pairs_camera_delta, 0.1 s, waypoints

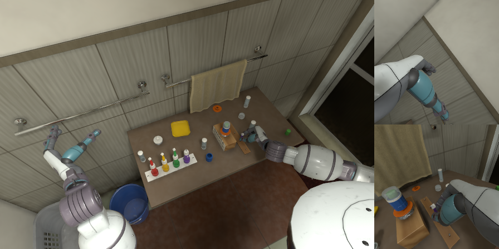R 319 70 1216, -58 21 79, 42 -75 51, 0, tips 21 43 153, 24 70 155, 9 54 88. L -367 26 700, 11 -75 65, 99 6 -11, 119, tips 21 13 152, 30 -130 154, 6 -130 154. Base. Camera 1106, -2 -57 -82

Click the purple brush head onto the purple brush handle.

R: position x=-6 y=-18 z=-33 rotation rx=-0.3 ry=+0.3 rz=-0.4 grip=+1 thumb thumb_x=+2 thumb_y=+11 thumb_z=-3 index index_x=+2 index_y=-11 index_z=-4 middle middle_x=+0 middle_y=+0 middle_z=-4 | L: position x=+0 y=+0 z=+0 | base forward=+0 left=+0 turn_left=+0.0
